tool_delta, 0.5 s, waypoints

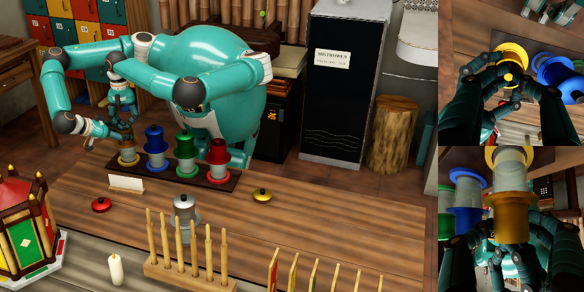R -350 835 1387, 64 52 57, -67 1 74, 48, tips 0 -33 145, 12 33 146, -12 32 146. L -343 801 1390, -1 100 0, 99 1 -14, 2, tips 0 10 144, 12 -9 146, -12 -10 146. Base. Camera 1723, -1 54 84, 100 2 0

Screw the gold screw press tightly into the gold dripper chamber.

R502500500500500500486t500530489i500476493m500474492 L499499501500501543498t500476486i500520490m500519491 B500500500
